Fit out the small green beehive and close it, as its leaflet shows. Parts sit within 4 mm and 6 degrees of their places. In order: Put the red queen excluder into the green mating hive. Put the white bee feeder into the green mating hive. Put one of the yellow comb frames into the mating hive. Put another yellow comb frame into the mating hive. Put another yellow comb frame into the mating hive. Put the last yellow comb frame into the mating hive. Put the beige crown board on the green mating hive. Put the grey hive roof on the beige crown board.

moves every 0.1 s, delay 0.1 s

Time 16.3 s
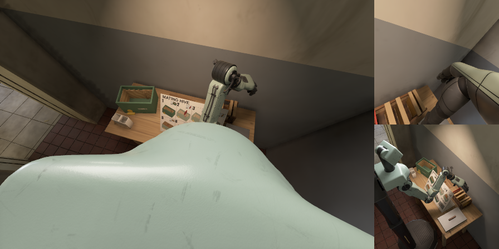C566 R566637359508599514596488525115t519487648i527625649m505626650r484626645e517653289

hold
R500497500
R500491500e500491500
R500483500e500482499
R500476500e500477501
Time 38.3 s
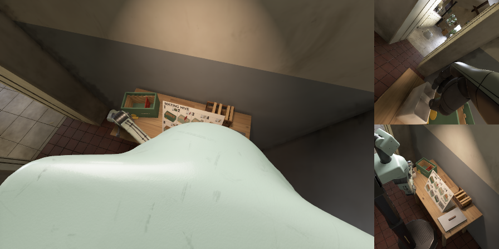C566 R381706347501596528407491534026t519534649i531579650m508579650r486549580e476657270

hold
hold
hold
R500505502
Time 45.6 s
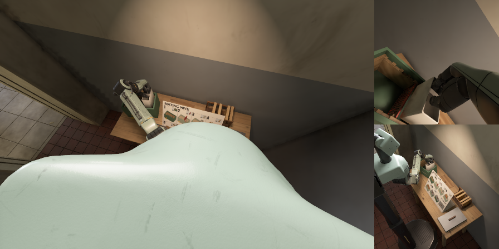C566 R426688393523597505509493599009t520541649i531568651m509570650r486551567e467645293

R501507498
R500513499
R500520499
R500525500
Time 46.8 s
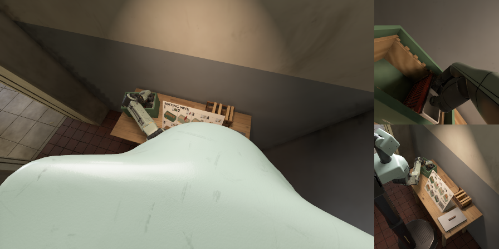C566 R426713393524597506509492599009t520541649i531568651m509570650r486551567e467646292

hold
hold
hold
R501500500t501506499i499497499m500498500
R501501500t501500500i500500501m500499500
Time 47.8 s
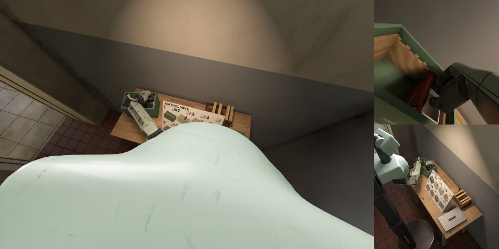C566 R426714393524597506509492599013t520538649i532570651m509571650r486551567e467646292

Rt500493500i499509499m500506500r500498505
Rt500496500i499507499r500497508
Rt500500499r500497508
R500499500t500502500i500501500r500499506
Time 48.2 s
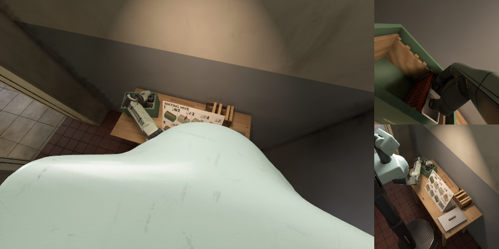C566 R426714393524597506509492599026t519533649i531578650m509577650r486549574e467646292

R500494500r500500504
R500489500
R501483499i500499500
R501478499r500500501
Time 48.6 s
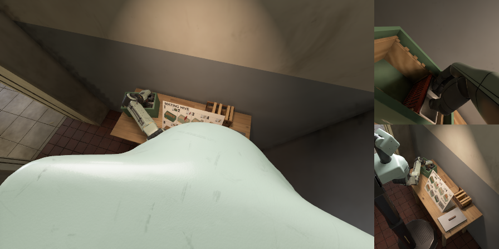C566 R426710393523597506509492599024t520534649i531578650m509578650r486548579e467646292

R500475500
R500474501
R500478501
R500485500
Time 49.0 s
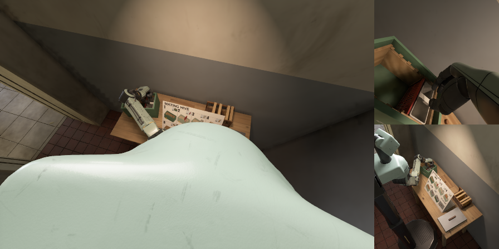C566 R426699393523597506509491599024t520534649i531577650m509578650r486548580e468646291

R500492500
hold
hold
hold
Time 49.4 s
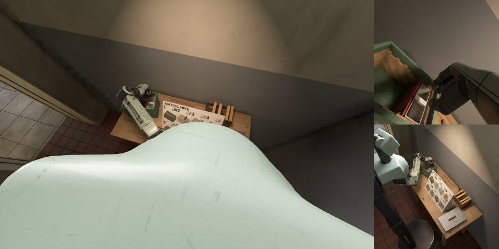C566 R426696393524597506509492599024t520534649i531577650m509578650r486548580e468646292

Rt500499500i500503500m499499500
Rt500489502i499514503m499492495
Rt499473503i497531503m498478473
Rt500460500i492537500m499476454
Rt501468498i494531496m500486451
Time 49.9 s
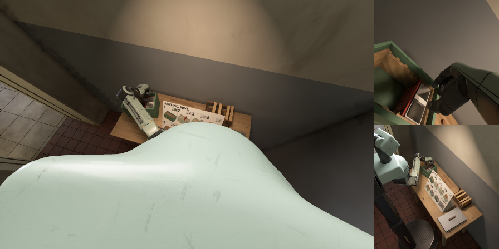C566 R426696393524597506509492599045t519516652i529601654m507560631r486548580e467646292

Rt501478496i493517496m501496473
Rm501499490
Ri497502499m501501495
hold
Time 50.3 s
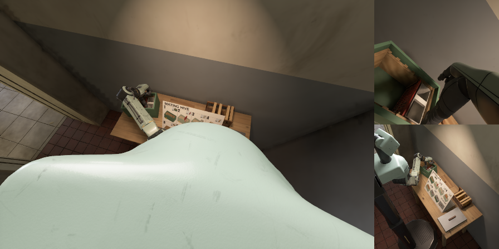C566 R426696393524597506509492599080t520488648i521623649m508551593r486548580e467646292

R501496500t500503501i499496501
R502489501500498500500t499507501i499492501
R508482504499495499500t500510501i500489501
R518478507499493499500t500511500i500490500
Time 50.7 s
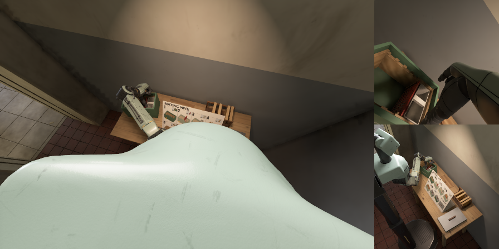C566 R426693393524597506506492599073t519492649i519617650m508553590r486548580e469647292

R528478509499490499500t500510500i500491500
R539480510499487498500t500510500i500490500
R547483508500486498500t500511500i500490500
R551487505500486499500t500511500i500489500
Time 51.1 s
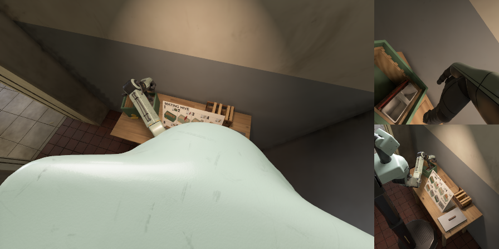C566 R440684397525596509489493599054t520505649i520604650m508553590r486548580e479651290

R552492501499486499500t500511500i500489500
R553494498499486498500t500510500i500489500
R553496496500487498500t500510500i500489500
R552497494500488498500t500509500i500495500
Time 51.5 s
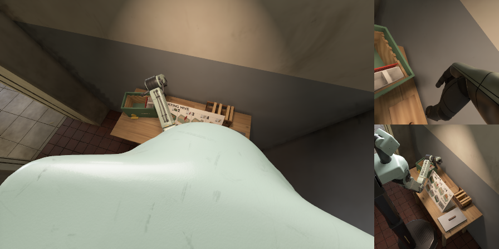C566 R464680398524596514468494594033t520519649i520590650m508553590r486548580e491655285

R552499492499488498500t500509500i500495500
R552500490499488498500t500500499i500496499
R552501489500488498500t500504499i501490499m500500497r500500497
R552501487500488498500t500501500i500498500m499500500r501500500
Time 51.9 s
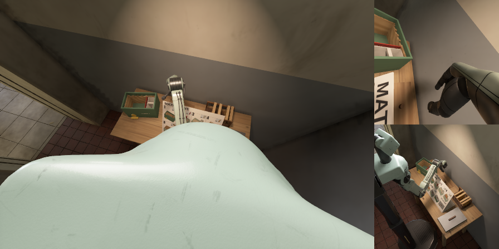C566 R487680394523595519450495587023t520526648i520583650m508553589r486548580e501658279

R552502486500488498500t500501500m500500501r500500501
R551503486499489498500t500505500i500497500m500499500r500501500
R551503485499489498500t500501500i500501500m500500501r500500501
R551503485500489498500t500502500i500498500r501500500
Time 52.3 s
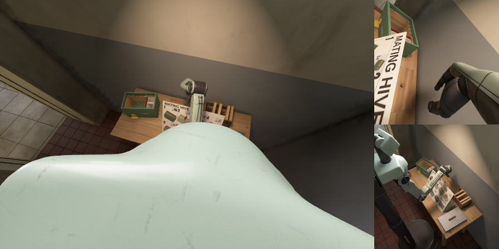C566 R509680388522595523435496576017t520530648i520580650m508552589r486549579e508659276

R550504484500489498500t500499500i500503500r500500501
R550505483500490498500
R550506483499490498500
R550506483499490498500
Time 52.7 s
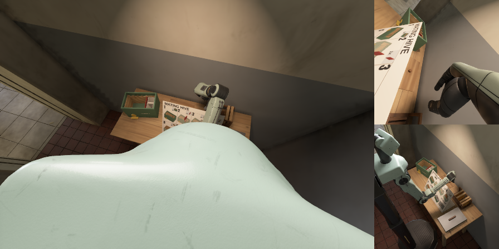C566 R532682380520594528423497564018t520530648i521582650m508553590r487549580e516658276

R550506483500490499500
R550507482500490499500
R550508482500490498500
R550509483500490498500
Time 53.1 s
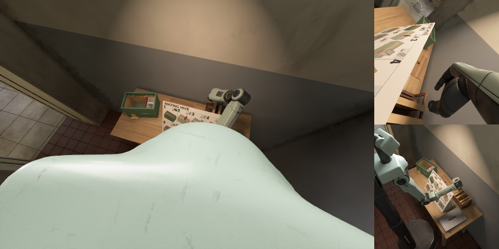C566 R554685373516593532414498550019t520529648i521582650m508553590r487549580e526656277

R550511484499490498500
R549513484499490498500
R546515486500491499500
R542518489500493499500
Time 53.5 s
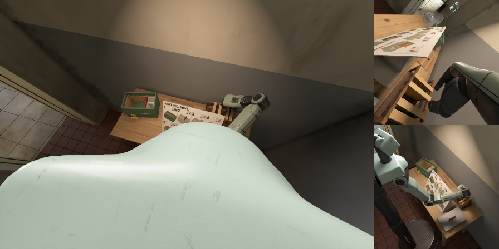C566 R575690365513593535407499536019t520529648i521582650m508553590r487549580e539650281

R533520494500494498500
R521521499500496498500
R510518502
R503513503
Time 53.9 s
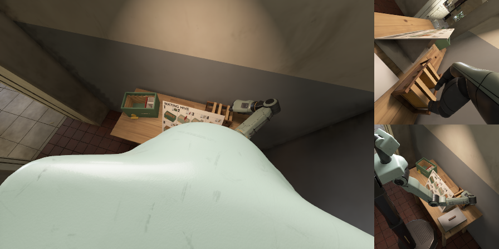C566 R588700363510592537404500528019t520529648i521582650m508553590r487549580e547646284

R500508502
R500505501
R500503501
hold
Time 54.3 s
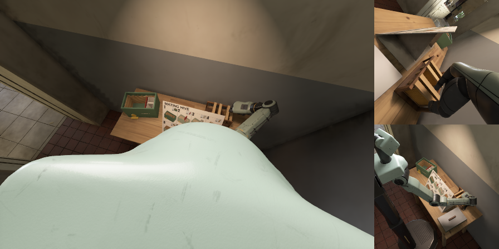C566 R589703364511592536404500529019t520529648i521582650m508553590r487549580e547645284

R500501500
hold
hold
hold
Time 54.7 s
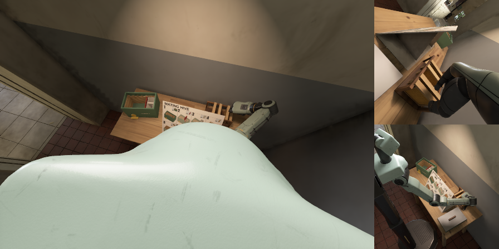C566 R589703364511592536404500529019t520529648i521582650m508553590r487549580e547645284

R500504502
R501509504
R501511505
R501510504499499501500
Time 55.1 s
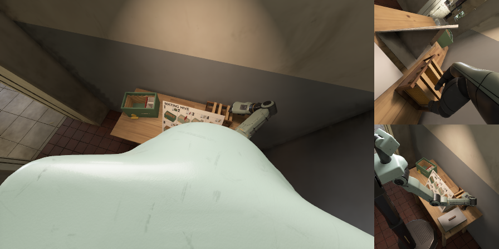C566 R589707366511593536404500529019t520529648i521582650m508553590r487549580e548644286

R501509504
R501508503500500500500
R500507502
R500504501
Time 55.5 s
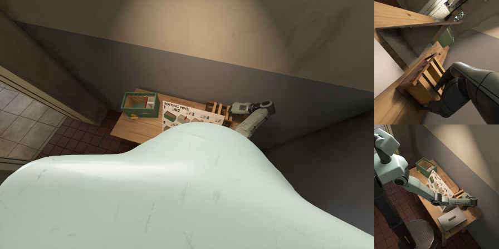C566 R589711367510593536404500528019t520529648i521582650m508553590r487549580e550643287

R498502500
R497501500i499501500
R496501501
R496500502
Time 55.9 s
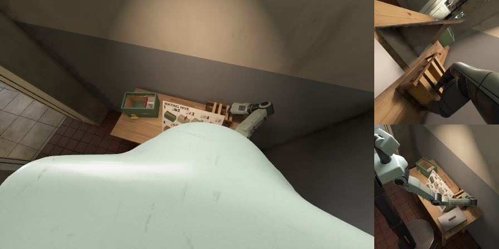C566 R588711367510593536404500528019t520529648i520582650m508553590r487549580e549643287

R496500501
R496500501
R496500501
R496500501
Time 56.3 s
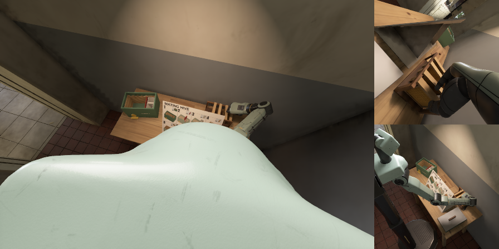C566 R586711368510593536404500528019t520529648i520582650m508553590r487549580e548644287

hold
R499500500
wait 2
R501500500t500502500i500498500
Rt500504500i501496500
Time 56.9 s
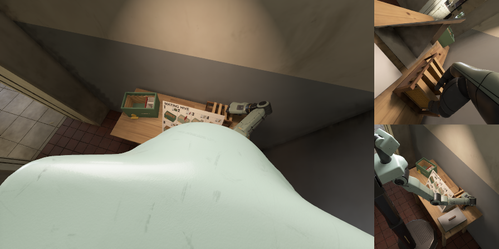C566 R586711368510593536404500528018t520530648i520582650m508553590r487549580e547644287

R502499500t500499500i500501500
R502499499t500503500i500497500m500500499r500500499
R501502499t500500501i500499500m500500499r500499500
R500505500t500503500i500496500m500499500
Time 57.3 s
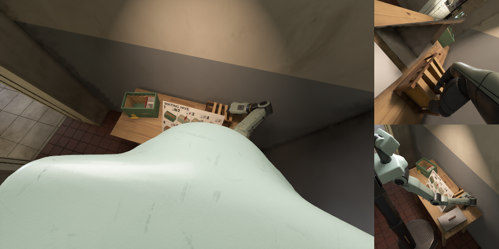C566 R587711368510593536404500528014t520532648i520580650m508552589r487549579e548644287

R500505501t499504500i500496500m500500501
R500505500t500505500i500496500
R500503500t500504500i500496500
Rt500504500i500496500
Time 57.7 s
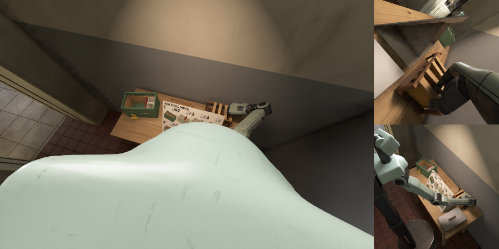C566 R587713368510593536404500528008t520537649i521576650m508552590r487548580e548643287

Rt500504500i501495500
Rt500500499i500499500
Rt500504499i500496499m500500499r500501499
Rt501508498i501492498m500499496r500500497
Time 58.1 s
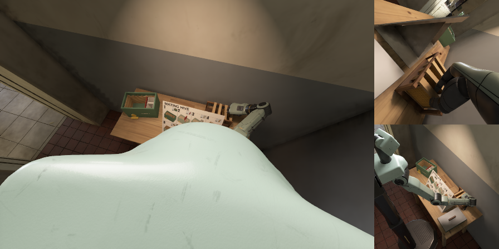C566 R587713368510593536404500528006t519537648i521574650m508552590r487548580e548643287

Rt501510498i502490497r500500496
Rm500500496
R500499500t501510497i502490497m500500496r500500496
R500493500t501510498i501491498m500500496
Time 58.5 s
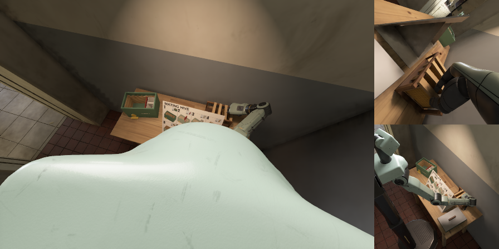C566 R587713368510593536404500528005t520538649i522572650m508552585r487548575e548643287

R500485500t501509498i501492498m500500496r500500497
R500475500m500500496r500501497
R500467500m500500496r500501497
R500461500t501508498m500500496r500501497
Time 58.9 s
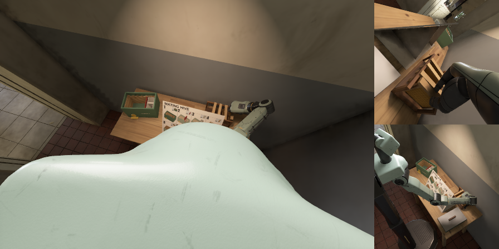C566 R587703368511593536404500528004t520539649i522573651m508552579r487549571e547644287

R499458500m500501497r500501497
R498463501r500501498
R494470502m500502499r500502498
R483476504
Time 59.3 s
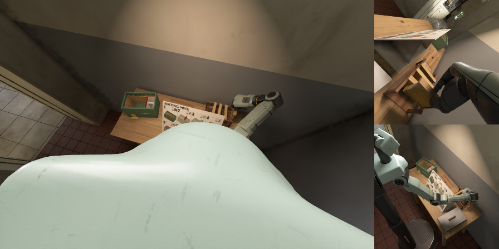C566 R585687368511593536404500528005t520539649i522573651m508553576r486551568e547644287

R472480507500499500500
R460485510
R453489511500499501500
R450492512
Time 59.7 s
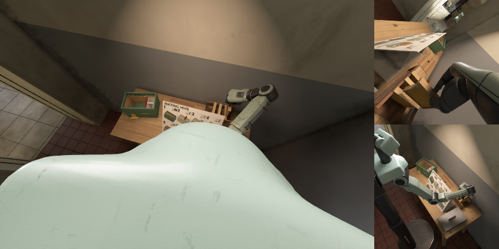C566 R569679372510593536404500527006t520539649i522573651m508554576r486552567e539648287

R449494513500499500500
R449496513500498500500
R449496514
R448497514501498501500
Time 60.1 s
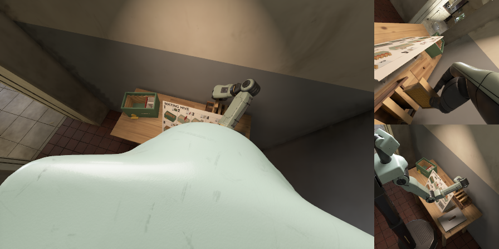C566 R546677378510593536403501526006t520539649i522573651m508554576r486552567e528652287

R449497514
R449498514500499501500
R450497515500498501500
R449497515
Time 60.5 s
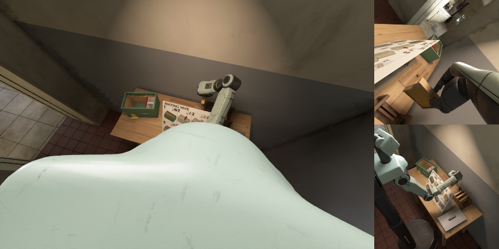C566 R524676384509593536403501523006t520539649i522573651m508554576r486552567e519653288

R449497515501498501500
R449496515
R450496515501498501500
R450495515
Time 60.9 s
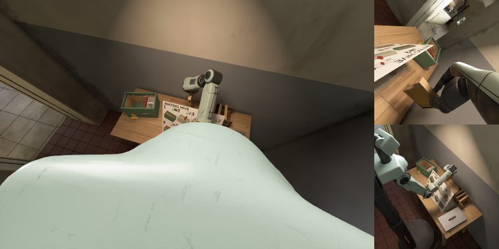C566 R501675391508593536402500521006t520539649i522573651m508554576r486552567e512653291

R450494516500498501500
R450493516500497501500
R450493516
R450492515501498500500
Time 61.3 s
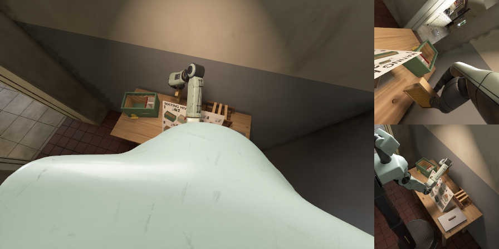C566 R478672398507593536402500518006t520539649i522573651m508554576r486552567e504650297

R450490514501497500500
R451488513501497501500
R451487512501497501500
R450487509500497501500
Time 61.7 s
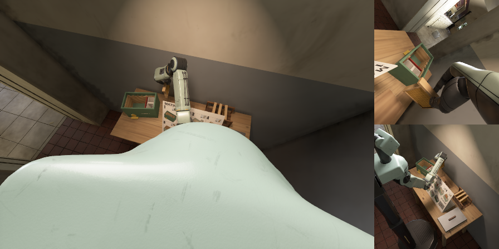C566 R456667404505593537401500514006t520539649i522573651m508554576r486552567e495645305

R449487506500497501500t502508498
R449488502501496500500
R449488499501496500500
R449491494500497501500
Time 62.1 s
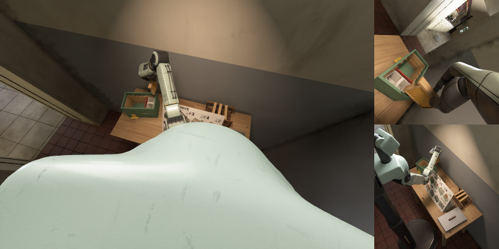C566 R433662406504593537400500509006t520539649i522573651m508554576r486552567e484640310

R449494490500497501500
R449499488
R449503486501498501500
R451508485501497501500
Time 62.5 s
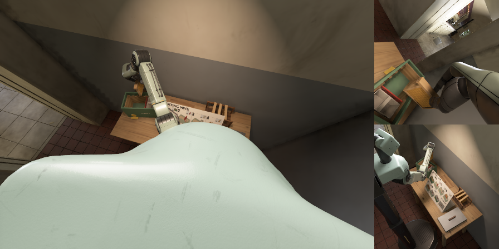C566 R410662400502593537400500506006t520539649i522573651m508554576r486552567e474637309

R452512485
R457517486
R463521487500499501500
R475523491
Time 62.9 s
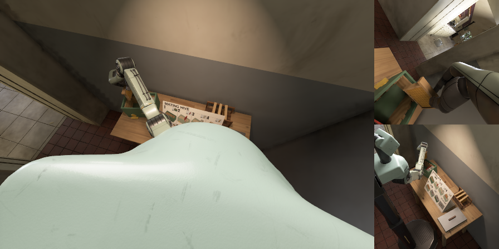C566 R391669394501593537400500503006t520539649i522573651m508554576r486552567e465635307

R486522495
R495518498
R500512499
R501507499500499500500
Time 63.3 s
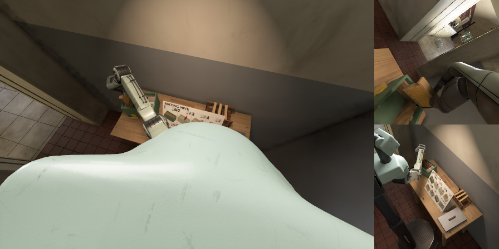C566 R387677393500593537400499503006t520539649i522573651m508554576r486552567e464636305

R501504500
R500502500
hold
hold
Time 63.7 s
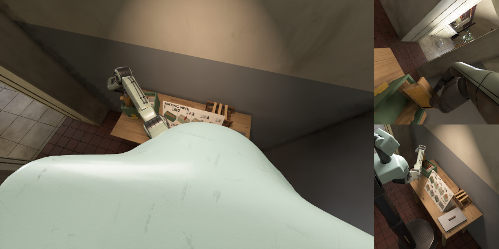C566 R387678393500593537400499502006t520539649i522573651m508554576r486552567e464636305

R501500500
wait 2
R500504501500500501500
R501509501501500502500
R501514500
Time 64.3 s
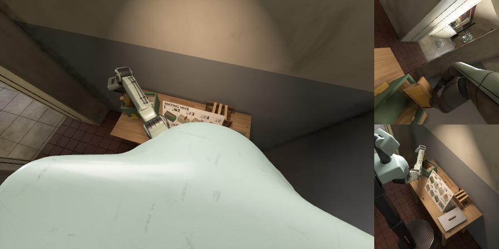C566 R387679393499593537400498502006t520539649i522573651m508554576r486552567e465637305

R500516500
R500517500
R500519499
R500520500
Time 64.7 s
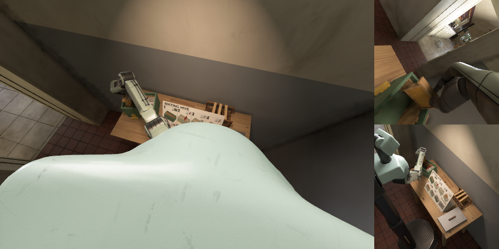C566 R387687393499593538400498502006t520539649i522573651m508554576r486552567e465638304

R501521500499500500500
R501522500
R500521500499500501500
R500516499
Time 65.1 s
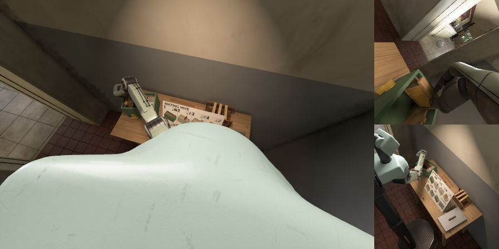C566 R387697393499593537400498502006t520539649i522573651m508554576r486552567e465637305

R500511500499500500500
R500508499
R500505500
R501503500
